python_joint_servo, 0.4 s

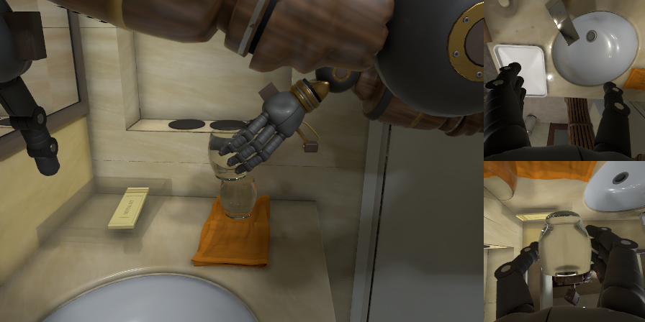R joints -8 6 117 11 -57 -96, 566 -234 197, 78 11 -62, -14 99 -1, 77, tips 0 -48 145, 23 40 147, 0 47 147, -23 42 147. L joints 54 0 62 0 -115 90, 700 237 313, 0 0 -100, 0 -100 0, 126, tips 0 76 145, 23 -74 147, 0 -74 147, -23 -74 147. Torso joints 905. Camera 484 522 445, 8 -94 -33, -100 -9 0
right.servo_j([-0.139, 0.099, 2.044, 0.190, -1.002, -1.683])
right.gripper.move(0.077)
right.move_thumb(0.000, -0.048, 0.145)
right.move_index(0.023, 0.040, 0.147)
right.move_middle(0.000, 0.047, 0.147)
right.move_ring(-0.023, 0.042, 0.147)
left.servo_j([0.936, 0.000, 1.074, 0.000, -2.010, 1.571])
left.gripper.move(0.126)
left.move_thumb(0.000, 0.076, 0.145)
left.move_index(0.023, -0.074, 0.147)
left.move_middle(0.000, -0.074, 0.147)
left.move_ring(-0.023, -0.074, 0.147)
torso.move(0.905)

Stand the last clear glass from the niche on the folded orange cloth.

right.servo_j([-0.183, 0.077, 1.835, 0.288, -0.769, -1.839])
right.gripper.move(0.063)
right.move_thumb(0.000, -0.026, 0.143)
right.move_index(0.023, 0.028, 0.146)
right.move_middle(0.000, 0.036, 0.147)
right.move_ring(-0.023, 0.030, 0.146)
left.servo_j([0.934, 0.001, 1.078, 0.001, -2.011, 1.571])
